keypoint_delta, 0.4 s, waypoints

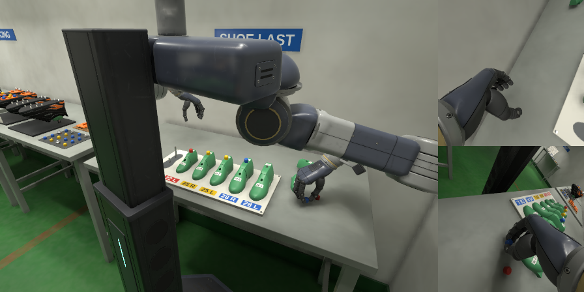R 302 516 630, 1 100 1, -100 1 -6, 10, tips 15 33 124, 21 58 125, 4 58 125, -13 53 122, -28 55 109. L -126 389 1091, 0 100 0, -88 0 -48, 60, tips 15 -9 125, 21 -84 125, 4 -84 125, -12 -85 122, -28 -87 109. Base. Camera 545, 0 45 89, 100 0 0

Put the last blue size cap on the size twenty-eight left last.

R484419516490501500509501502t501509497i499494498m500497498r500500500l500501500 L500500500t500501500i500500500m500500500r500500500l500501500 B500500500
